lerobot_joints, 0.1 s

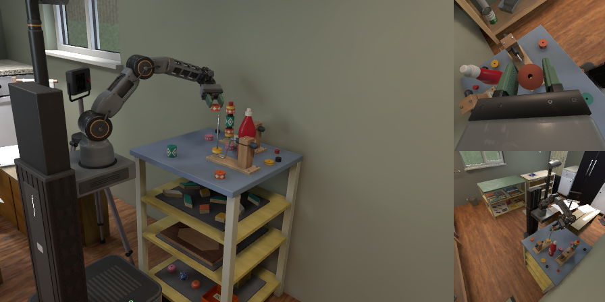R joints 14 35 70 -56 93 -70, 514 -271 1179, -40 -76 -52, -89 46 1, 45. Torso joints 532. Base. Camera -695 -1289 1527, 74 58 -35, 63 -78 6
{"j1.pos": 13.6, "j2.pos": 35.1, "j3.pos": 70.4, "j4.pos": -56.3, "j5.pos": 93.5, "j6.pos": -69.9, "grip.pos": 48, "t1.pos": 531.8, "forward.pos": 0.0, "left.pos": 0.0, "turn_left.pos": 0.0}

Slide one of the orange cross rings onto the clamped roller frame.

{"j1.pos": 15.4, "j2.pos": 35.5, "j3.pos": 69.8, "j4.pos": -57.0, "j5.pos": 92.0, "j6.pos": -71.1, "grip.pos": 38, "t1.pos": 531.8, "forward.pos": 0.0, "left.pos": 0.0, "turn_left.pos": 0.0}
